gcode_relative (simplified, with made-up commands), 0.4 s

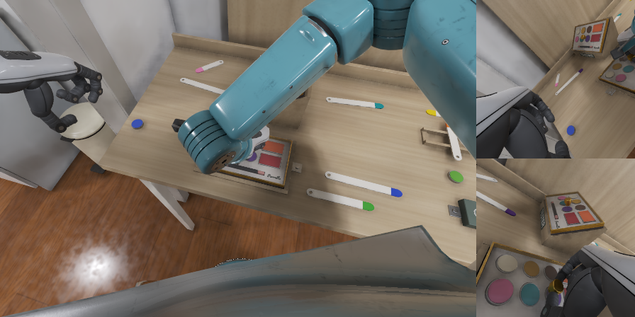R 396 -88 16, 6 0 -100, 53 -85 3, 6, tips 17 32 106, 18 61 108, 6 45 63. L 449 199 163, 0 0 -100, -82 57 0, 21, tips 17 -22 106, 17 -72 108, 6 -43 74. Base. Camera 143 -13 466, 47 -9 -88, -19 -98 0

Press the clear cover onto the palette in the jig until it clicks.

T1 G91 G1 X0.2 Y0.2 Z-6.1 A0.0 B0.0 C0.0 S0.0
T2 G91 G1 X0.0 Y0.0 Z0.0 A0.0 B0.0 C0.0 S21.5
